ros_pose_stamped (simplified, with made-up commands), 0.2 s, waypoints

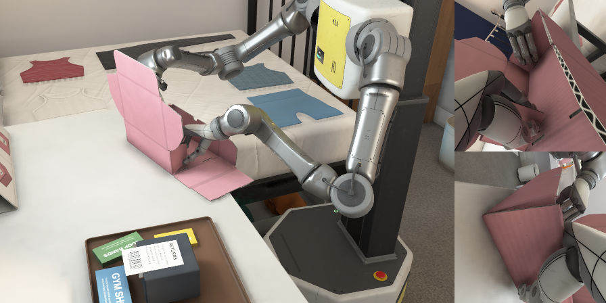R 696 -54 802, 57 34 -75, -47 88 4, 18, tips 16 33 133, 24 67 134, 7 67 133, -11 70 131. L 600 148 802, 46 5 -89, -57 78 -25, 0, tips 18 -48 132, 25 -61 136, 6 -60 136, -11 -61 131. Base. Camera 779 1400 1578, -20 -84 -51, -97 23 1
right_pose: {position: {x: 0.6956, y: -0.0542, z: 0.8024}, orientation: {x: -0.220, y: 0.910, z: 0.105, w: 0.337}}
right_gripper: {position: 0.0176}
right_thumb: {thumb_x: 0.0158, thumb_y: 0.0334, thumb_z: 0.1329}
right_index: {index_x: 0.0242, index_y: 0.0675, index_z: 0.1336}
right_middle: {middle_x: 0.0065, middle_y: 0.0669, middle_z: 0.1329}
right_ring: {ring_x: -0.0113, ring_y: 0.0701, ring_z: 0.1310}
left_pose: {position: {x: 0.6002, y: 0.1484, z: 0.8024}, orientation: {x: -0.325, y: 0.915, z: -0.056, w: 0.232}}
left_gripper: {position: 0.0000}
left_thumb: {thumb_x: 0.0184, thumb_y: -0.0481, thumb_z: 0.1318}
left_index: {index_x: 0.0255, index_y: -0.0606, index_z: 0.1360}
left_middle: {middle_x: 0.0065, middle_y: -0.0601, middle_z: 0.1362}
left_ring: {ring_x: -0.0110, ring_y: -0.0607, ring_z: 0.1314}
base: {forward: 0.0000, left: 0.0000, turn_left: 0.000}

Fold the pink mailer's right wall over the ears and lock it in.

right_pose: {position: {x: 0.6970, y: -0.0536, z: 0.8025}, orientation: {x: -0.222, y: 0.903, z: 0.115, w: 0.350}}
right_gripper: {position: 0.0004}
right_thumb: {thumb_x: 0.0186, thumb_y: 0.0631, thumb_z: 0.1211}
right_index: {index_x: 0.0233, index_y: 0.0562, index_z: 0.1298}
right_middle: {middle_x: 0.0065, middle_y: 0.0625, middle_z: 0.1318}
right_ring: {ring_x: -0.0113, ring_y: 0.0671, ring_z: 0.1310}
left_pose: {position: {x: 0.6012, y: 0.1485, z: 0.8015}, orientation: {x: -0.325, y: 0.915, z: -0.055, w: 0.234}}
left_thumb: {thumb_x: 0.0303, thumb_y: -0.0770, thumb_z: 0.1158}
left_index: {index_x: 0.0214, index_y: -0.0386, index_z: 0.1260}
left_middle: {middle_x: 0.0056, middle_y: -0.0505, middle_z: 0.1319}
left_ring: {ring_x: -0.0107, ring_y: -0.0529, ring_z: 0.1277}
